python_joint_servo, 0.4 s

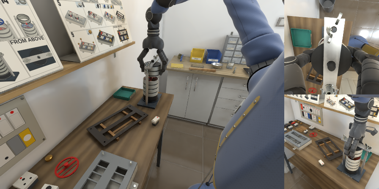R joints 146 32 -120 123 -68 40 -18, 586 -136 1008, -1 -1 -100, -97 -23 1, 81, tips 0 -54 176, 15 50 178, -15 50 178. Torso joints 447. Base. Camera 228 508 1279, 48 -72 -51, -83 -55 -1
arm.servo_j([2.546, 0.564, -2.099, 2.147, -1.186, 0.696, -0.309])
arm.gripper.move(0.081)
arm.move_thumb(0.000, -0.054, 0.176)
arm.move_index(0.015, 0.050, 0.178)
arm.move_middle(-0.015, 0.050, 0.178)
torso.move(0.447)
base.move(0.000, 0.000, 0.000)

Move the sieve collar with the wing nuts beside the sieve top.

arm.servo_j([2.604, 0.604, -2.015, 2.307, -1.151, 0.736, -0.236])
arm.gripper.move(0.066)
arm.move_thumb(0.000, -0.039, 0.175)
arm.move_index(0.015, 0.038, 0.177)
arm.move_middle(-0.015, 0.038, 0.177)
torso.move(0.448)
